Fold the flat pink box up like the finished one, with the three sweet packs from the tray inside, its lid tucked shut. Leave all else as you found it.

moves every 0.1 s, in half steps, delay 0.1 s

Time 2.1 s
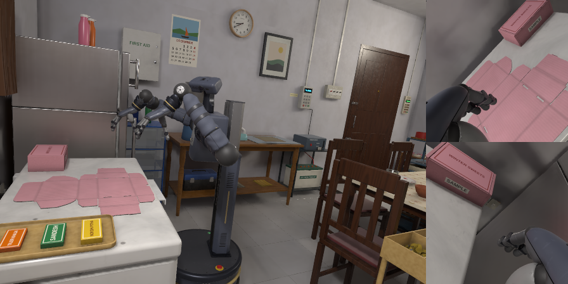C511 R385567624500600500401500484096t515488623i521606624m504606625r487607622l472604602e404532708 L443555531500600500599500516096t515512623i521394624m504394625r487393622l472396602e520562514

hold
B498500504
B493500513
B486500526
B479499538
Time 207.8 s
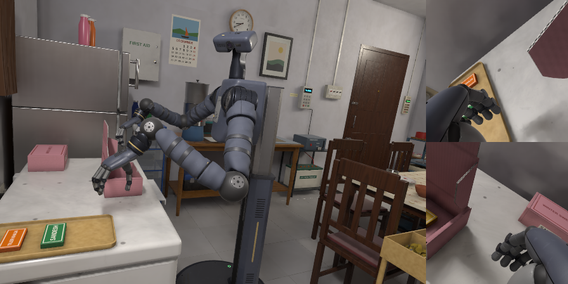C511 R406576579515597480418501443049t515515624i521579626m503579626r487579622l473581609e463554665 L428585454500600501591500541066t515494624i521413625m504413626r487413622l473413609e522571449

L460512407
L469508428498502501500
L486504466
hold
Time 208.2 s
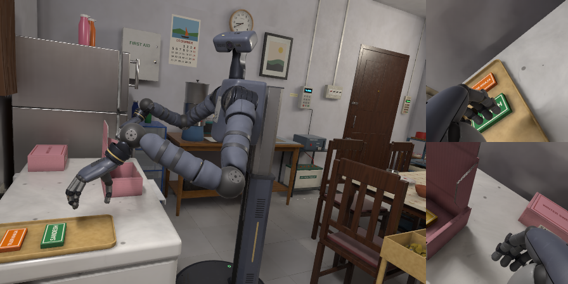C511 R406576579515597480418501443049t515515624i521579626m503579626r487579622l473581609e463554665 L420587434500600501592500539066t515494624i521413625m504413626r487413622l473413609e518566445

hold
hold
hold
hold
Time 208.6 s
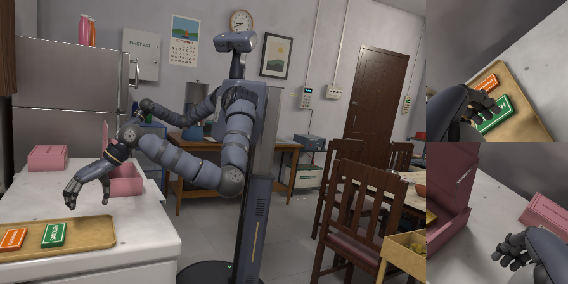C511 R406575579515597480418501443049t515515624i521579626m503579626r487579622l473581609e463554665 L420587433499600500592500539066t515494624i521413625m504413626r487413622l473413609e518566445

L501502502
hold
hold
hold
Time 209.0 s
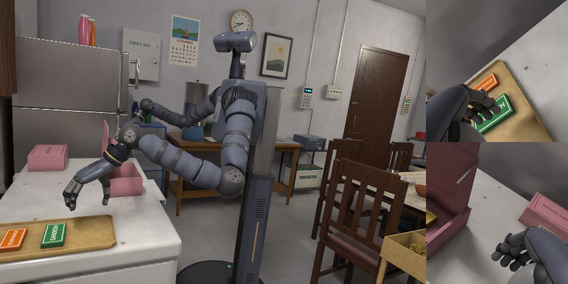C511 R406575579515597480418501443049t515515624i521579626m503579626r487579622l473581609e463554665 L420587434499600500592500539066t515494624i521413625m504413626r487413622l473413609e518567445

L477508479
L456516457
L447520450
L449522452
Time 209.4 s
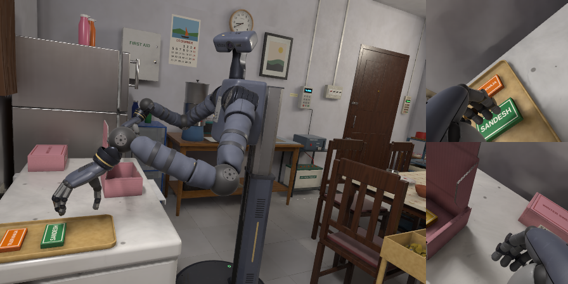C511 R406575579515597480418501443049t515515624i521579626m503579626r487579622l473581609e463554665 L414590428500600500592500539066t515494624i521413625m504413626r487413622l473413609e514566445

L453524456
L462528462
L476536477
L490542492
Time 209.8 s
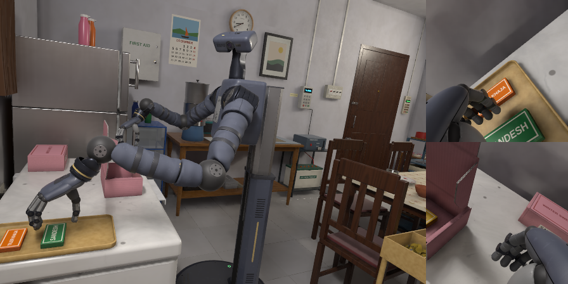C511 R406576579515597480418501443049t515515624i521579626m503579626r487579622l473581609e463554665 L404596418500600500592500539066t515494624i521413625m504413626r487413622l473413609e504563446

L499540498
L502530499
L500516500
hold
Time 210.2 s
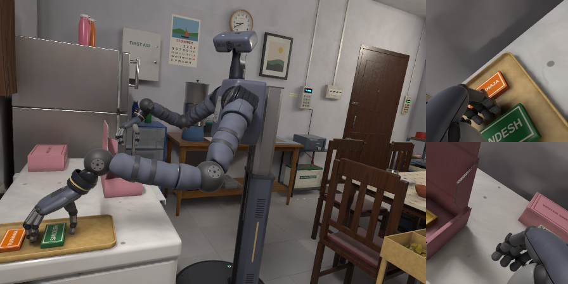C511 R406575579515597480418501443049t515515624i521579626m503579626r487579622l473581609e463554665 L404603418499600500592500539066t515494624i521413625m504413625r487413622l473413609e503565448

hold
Lt500494500i500504500m500504500r500504500l500504500
L500502500502500499500t500487500i500512500m500512500r500512500l500512500
Lt500487500i500512500r500512500l500512500
Lt500488500i500512500m500512500r500512500l500511500
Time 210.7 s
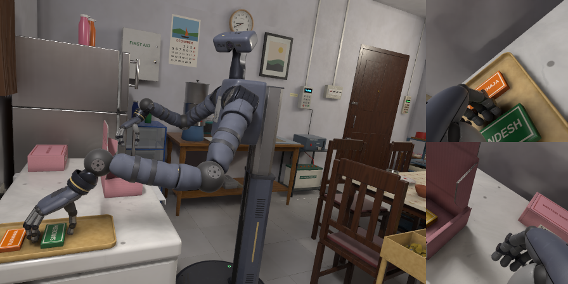C511 R406575579515597480418501443049t515515624i521579626m503579626r487579622l473581609e463554665 L404603418499600500592501539057t515489624i521418625m504417625r487417622l473419609e503565448

Lt500502500i499500500m500512500r500511500l500504500
Lt500497500i499501500m500500499r500501500l499500500
Lt500491499i500503499r501501499
L503504501t500484498i500505499m500498499
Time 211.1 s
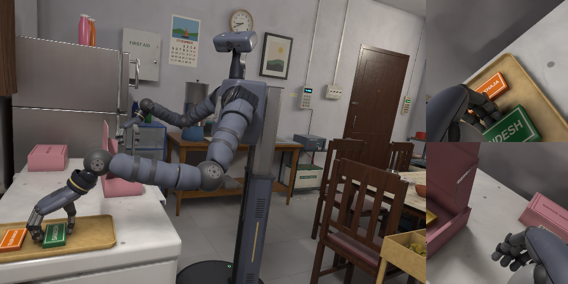C511 R406576579515597480418501443049t515515624i521579626m503579626r487579622l473581609e463554665 L403603418499600500592501539048t516488625i521424626m504427626r487428622l473428609e503565448

Ll500499500
Li500506499m500504500r500501500l500501500
Lt499487498i500507499r500501500l500502500
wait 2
L500474500
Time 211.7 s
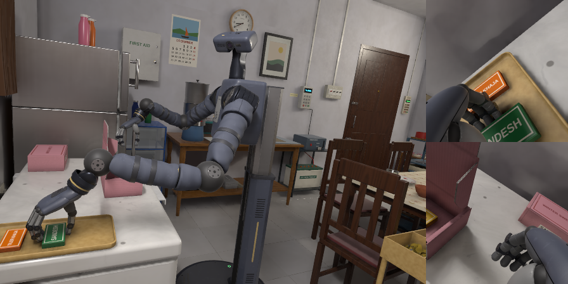C511 R406575579515597480418501443049t515515624i521579626m503579626r487579622l473581609e463554665 L404603418500600500592500539045t516485624i521424625m504425625r488425622l472428609e503565448

L502444503
L513430518
L528438541500498500500
L542454563
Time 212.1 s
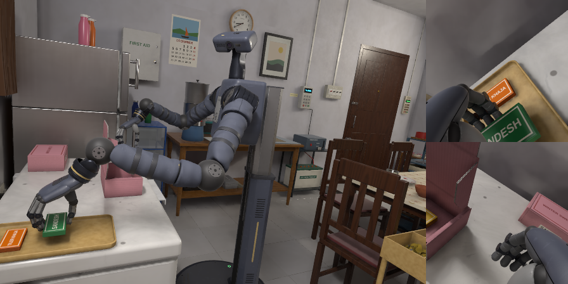C511 R405576579515597480418501443049t515515624i521579626m503579626r487579622l473581609e463554665 L405594420500600500592500539045t515484624i521424625m504424625r488425622l472428609e504563446

L552468576500498500500
L557474583
L556476585502498499500
L554478586
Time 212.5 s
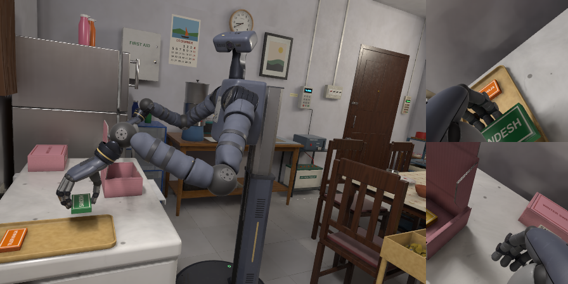C511 R406576579515597480418501443049t515515624i521579626m503579626r487579622l473581609e463554665 L416586435499600500592501540045t515484624i521424625m504424625r488425622l472428609e513566446

L553480587502498499500
L551486588
L549492592
L544498595501500497500
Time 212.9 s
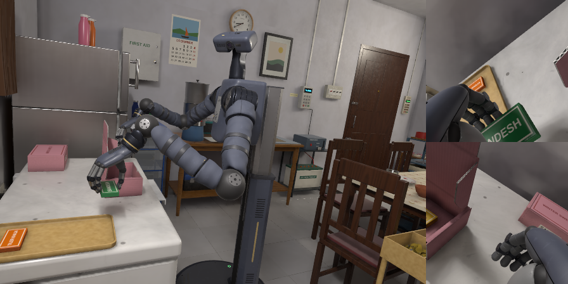C511 R406576579515597480418501443049t515515624i521579626m503579626r487579622l473581609e463554665 L427581455499600500591501542045t515484624i521424625m504424625r488425622l472428609e520570449

L535500596
L513500600
L490498601
L470498599
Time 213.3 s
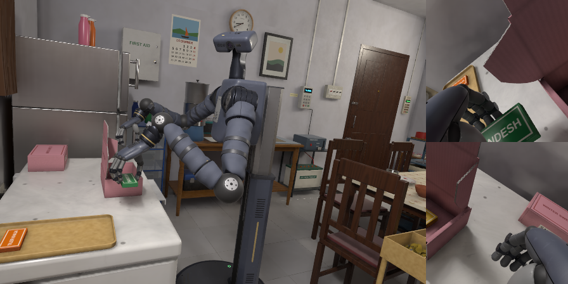C511 R406575579515597480418501443049t515515624i521579626m503579626r487579622l473581609e463554665 L434581476500600500591500542045t515484624i521424625m504424625r488425622l472428609e518575455

L458500595
L454500593
L454498593
L457500593
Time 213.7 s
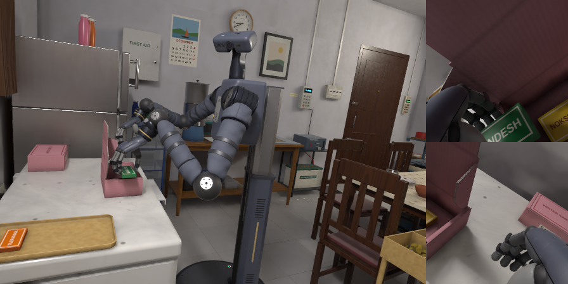C511 R405576579515597480418501443049t515515624i521579626m503579626r487579622l473581609e463554665 L426581497500600500591500542045t515484624i521424625m504424625r488425622l472428609e501579468

L460506587
L469528564
L483552537
L492566514
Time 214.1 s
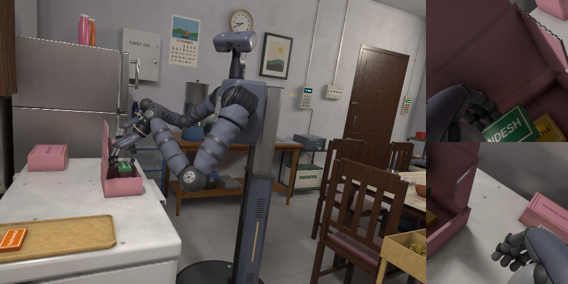C511 R405576579515597480418501443049t515515624i521579626m503579626r487579622l473581609e463554665 L417584516500600500591500542045t515484624i521424625m504424625r488425622l472428609e490580481

L499564503
L502546499t501488498m500505498e524508490
L502526499
L500516500
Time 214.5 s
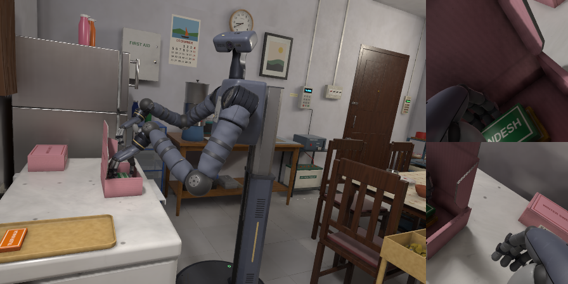C511 R406575579515597480418501443049t515515624i521579626m503579626r487579622l473581609e463554665 L416597517500600500591500542045t515484624i521424625m504424625r488425622l472428609e496583482

L500514500
hold
L502502499
hold
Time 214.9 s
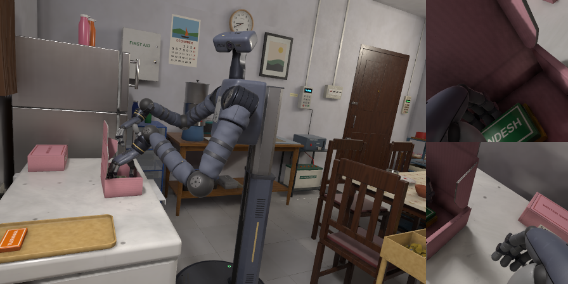C511 R406576579515597480418501443049t515515624i521579626m503579626r487579622l473581609e463554665 L416600518500600500591500542045t516485624i521424625m504425625r488425622l472428609e497583481

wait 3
Lt500494500i500503500m500502500r500501500
Lt500499500i500500501m500501500r500500501
Lt500501500i500498500m500498500r500498500l500498500
Lt500502500i500497500m500497500r500497500l500497500
Lt500503500i500496500m500496500r500496499l500495500
Lt500507500i500492500m500492500r500490500l500488500
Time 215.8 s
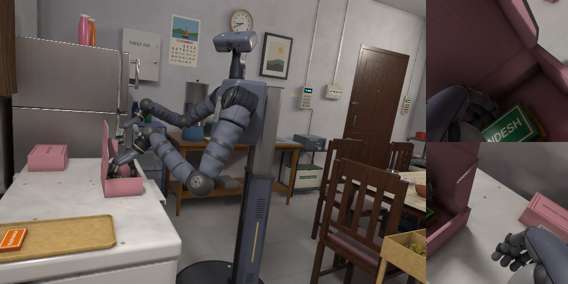C511 R406576579515597480418501443049t515515624i521579626m503579626r487579622l473581609e463554665 L417600517500600500591500542050t516487624i521422626m504422625r487423622l472426609e497583481

Li500492500m500492500r500490500l500485500
Lm500494500
Lt499502500
hold
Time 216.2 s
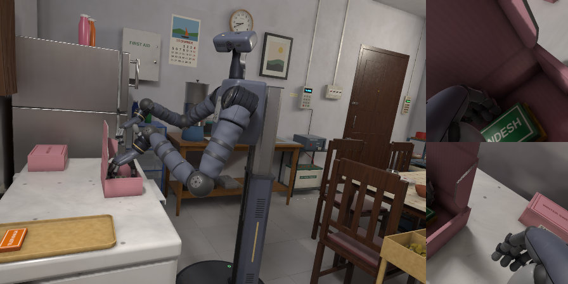C511 R406576579515597480418501443049t515515624i521579626m503579626r487579622l473581609e463554665 L417600517500600500591500542065t516494624i521413626m504414625r487412622l472410609e497583481

L500498500
hold
L500480500t500499500
L503450501
L506428494
L511424484
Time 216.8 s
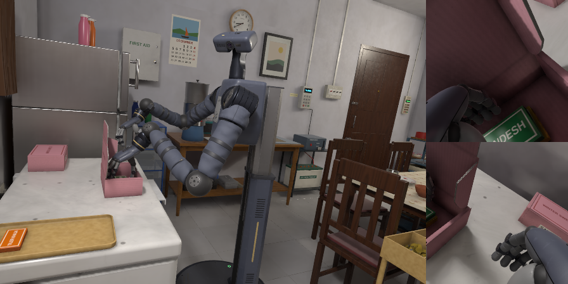C511 R406576579515597480418501443049t515515624i521579626m503579626r487579622l473581609e463554665 L417594517500600500591500542065t515494624i521413626m504414625r487412622l472410609e495583482

L520442461
L534472429e527492445
L543494411
L545500406
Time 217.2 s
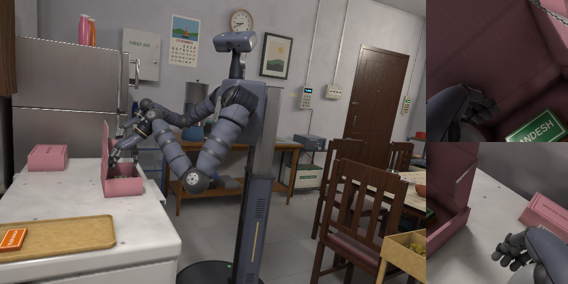C511 R405576579515597480418501443049t515515624i521579626m503579626r487579622l473581609e463554665 L421582509500600500591500542065t515493624i521413626m504414625r487412622l472410609e494580476

L544500404
L542500405
L532502404
L516504402
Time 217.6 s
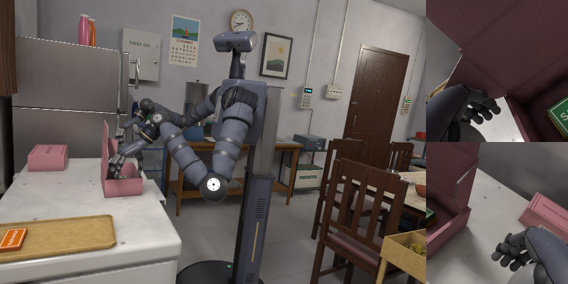C511 R406576579515597480418501443049t515515624i521579626m503579626r487579622l473581609e463554665 L431582487500600501591500542065t515493624i521413626m504414625r487412622l472410609e510578461

L490504402
L465506406
L447508413500502500500
L439508418
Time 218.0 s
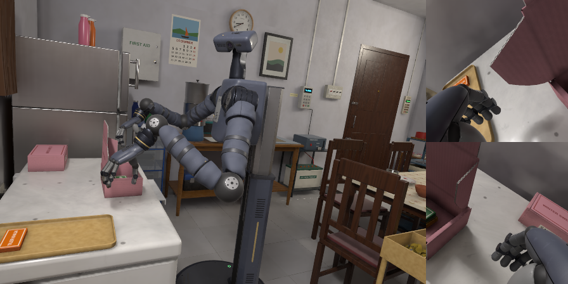C511 R406575579515597480418501443049t515515624i521579626m503579626r487579622l473581609e463554665 L430583466500600501591500542065t515493624i521413626m504414625r487412622l472410609e519573452

L437508419
L437508419
L439508418498502501500
L437508419
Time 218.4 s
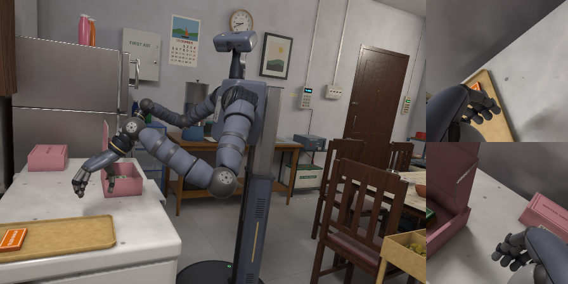C511 R406576579515597480418501443049t515515624i521579626m503579626r487579622l473581609e463554665 L416585447501600501591499541065t515493624i521413626m504414625r487412622l472410609e512568448

L436508420
L436510420
L453508440498502501500
L479502473
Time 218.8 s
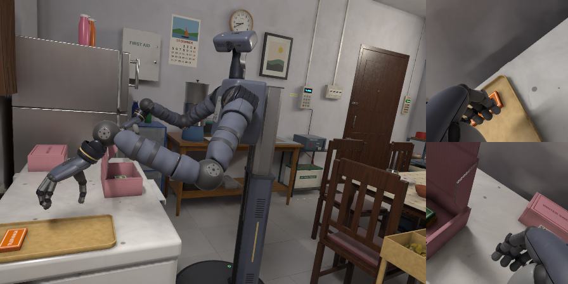C511 R406576579515597480418501443049t515515624i521579626m503579626r487579622l473581609e463554665 L402587429501600501592499540065t515493624i521413626m504414625r487412622l472410609e500563447

L495500496
hold
hold
L477510482
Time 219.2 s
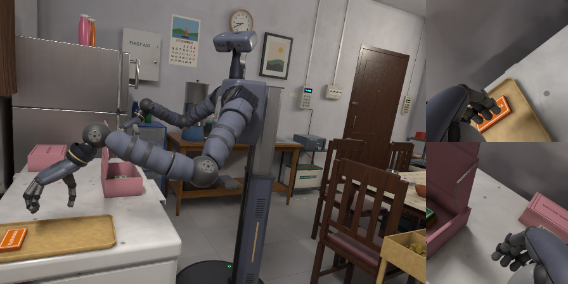C511 R406575579515597480418501443049t515515624i521579626m503579626r487579622l473581609e463554665 L400587425500600500592500539065t515493624i521413626m504414625r487412622l472410609e498561447

L455520458
L447520450
L450520454
L453522456
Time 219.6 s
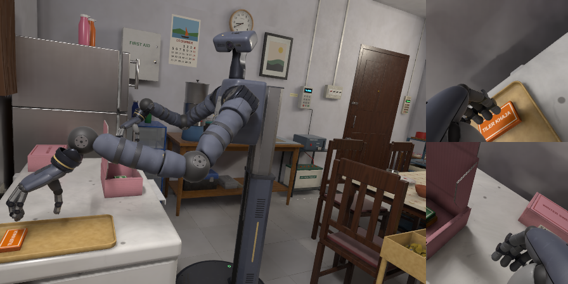C511 R406576579515597480418501443049t515515624i521579626m503579626r487579622l473581609e463554665 L392591418500600501592499539065t515493624i521413626m504414625r487412622l472410609e489557448

L458528463
L473538477
L490544492
L499538498
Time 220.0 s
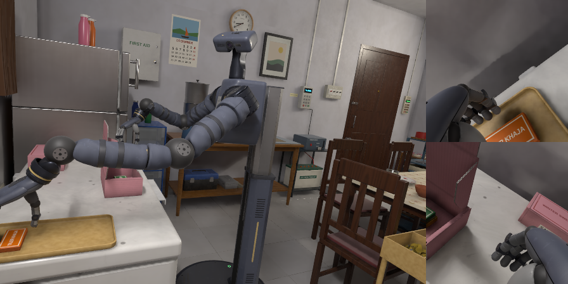C511 R406576579515597480418501443049t515515624i521579626m503579626r487579622l473581609e463554665 L383597410500600501592499539065t515493624i521413626m504414625r487412622l472410609e478550452

L500528500
L500516500
hold
hold
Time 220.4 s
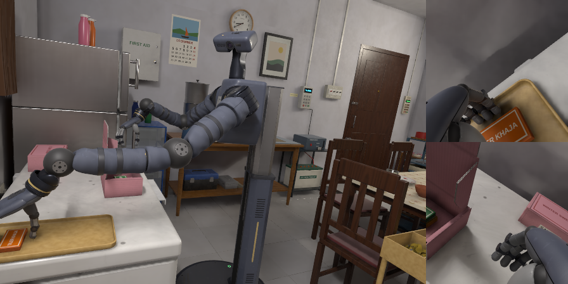C511 R406575579515597480418501443049t515515624i521579626m503579626r487579622l473581609e463554665 L383603410500600500592500539065t515493624i521413626m504414625r487412622l472410609e477551453

hold
Lt500491500i500507500m500508500r500508500l500507500
Lt500488500i500511500m500512500r500511500l500511500
Lt500488500i500511500m500512500r500512499l500510500
Lt500489500i500512500m500512500r500512499l500510500
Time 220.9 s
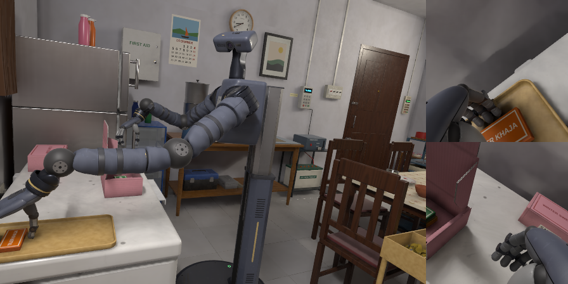C511 R406575579515597480418501443049t515515624i521579626m503579626r487579622l473581609e463554665 L383603410500600500592500539053t515488624i521418626m504420625r487419622l473418610e477551453

Lt500490500i500512500m500510500r500511500l500511500
Lt500498500i500500499m500499500r500501500l500504500
Lt500493499i500500499m500499499r500501500
Lt500488498i500501499
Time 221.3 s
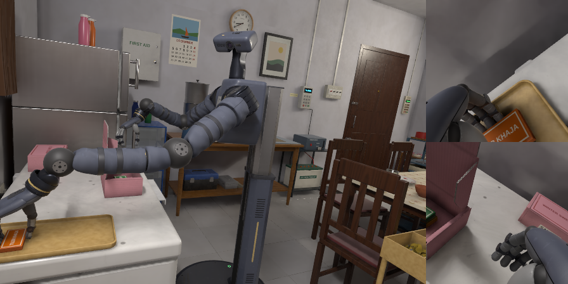C511 R406575579515597480418501443049t515515624i521579626m503579626r487579622l473581609e463554665 L383603410500600500592500539042t515484625i521427626m504428626r487429622l473430610e477551453

Lm500502499r500501500
Lt500487498i500507499m500506499l500503500
Lr500502499
L500504500
hold
L500488500
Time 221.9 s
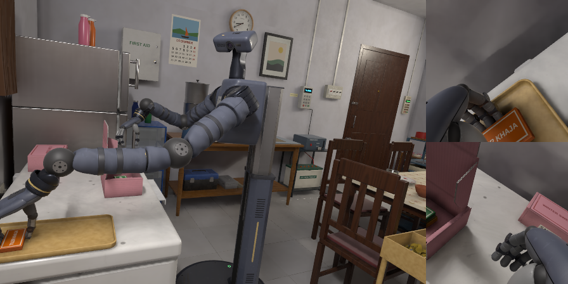C511 R406575579515597480418501443049t515515624i521579626m503579626r487579622l473581609e463554665 L383603410500600500592500539041t515482625i521426625m504427625r487427622l473430610e477551453

L500460500
L508438509
L527436528
L547448548500498500500
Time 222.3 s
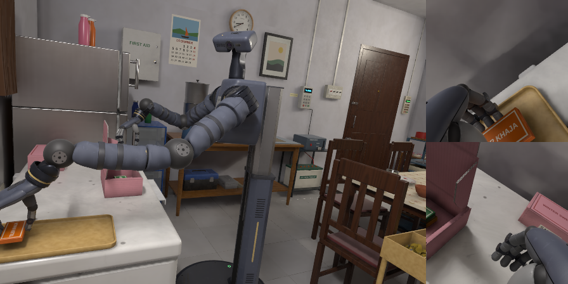C511 R405576579515597480418501443049t515515624i521579626m503579626r487579622l473581609e463554665 L384596411500600500592500539041t515482625i521426625m503427625r487427621l473431610e479551451

L559464564
L567476573
L570480577502498499500
L570480577e565524487
